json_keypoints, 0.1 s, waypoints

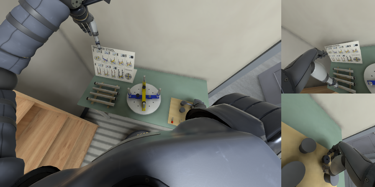R 221 -558 27, -13 -12 -98, 68 -74 0, 26, tips 14 19 124, 15 76 126, 6 44 74, -10 40 66, -21 39 59. L 603 24 539, 0 0 -100, -100 0 0, 96, tips 15 12 123, 21 -106 124, 4 -106 125, -13 -107 122, -28 -104 102. Base. Head -20 62. Camera 111 -22 819, 44 -16 -88, -34 -94 0
{"right": {"points": [236.3, -543.0, 144.9, 205.3, -540.7, 26.8, 236.4, -574.5, 26.9], "thumb": [14.4, 18.7, 123.8], "index": [14.7, 75.6, 125.7], "middle": [6.4, 43.5, 74.1], "ring": [-10.0, 40.3, 65.8], "little": [-21.4, 38.6, 59.3]}, "left": {"points": [603.1, 24.1, 659.4, 545.1, 24.1, 539.4, 661.1, 24.2, 539.4], "thumb": [15.1, 12.0, 123.1], "index": [21.1, -105.7, 124.2], "middle": [4.0, -106.2, 125.3], "ring": [-12.5, -106.9, 121.5], "little": [-28.1, -104.4, 102.2]}, "base": [0.0, 0.0, 0.000], "head": [-0.348, 1.082]}

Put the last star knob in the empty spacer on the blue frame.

{"right": {"points": [236.5, -543.0, 141.6, 205.9, -541.1, 23.4, 236.5, -574.3, 23.6], "thumb": [13.9, 19.7, 123.4], "index": [14.7, 75.4, 125.7], "middle": [6.4, 43.8, 73.7], "ring": [-10.0, 40.4, 65.8], "little": [-20.8, 38.8, 58.6]}, "left": {"points": [602.7, 24.7, 659.8, 544.7, 24.7, 539.9, 660.7, 24.8, 539.8]}, "base": [-0.1, 0.0, -0.001], "head": [-0.345, 1.081]}
